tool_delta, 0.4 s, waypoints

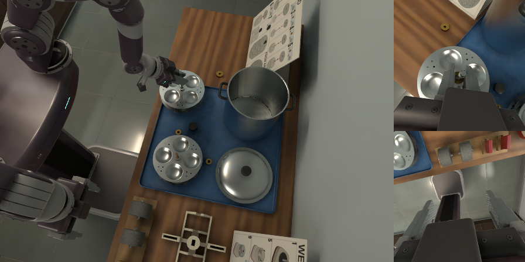R -265 630 64, 0 100 0, -24 0 -97, 94. L -57 825 560, 64 74 21, 31 0 -95, 19. Base. Camera 971, 0 92 39, 100 0 0

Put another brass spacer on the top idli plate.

R500500500 L471500528500500500481 B500500500
